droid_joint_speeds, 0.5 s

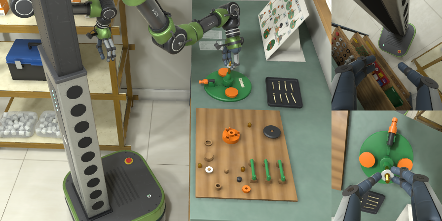R joints -17 23 67 -37 -104 -72, 575 -136 975, -1 2 -100, 10 99 2, 19, tips 0 -20 145, 12 17 146, -12 17 147. L joints -6 -48 128 -15 -95 -74, 117 189 961, -9 -39 -92, -24 90 -36, 49, tips 0 34 146, 12 -32 146, -12 -33 147. Torso joints 825. Base. Camera -351 -1330 2118, 33 64 -69, 89 -46 -1

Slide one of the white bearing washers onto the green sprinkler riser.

[0.00, 0.03, -0.21, 0.02, 0.15, 0.11, 0.96, 0.000, 0.000, 0.000, 0.000, 0.000, 0.000, 0.000, 0.000, 0.000, 0.00, 0.00, 0.00, 0.00, 0.00, 0.00, 0.61, 0.000, 0.000, 0.000, 0.000, 0.000, 0.000, 0.000, 0.000, 0.000, 0.000, 0.000, 0.000, 0.000]
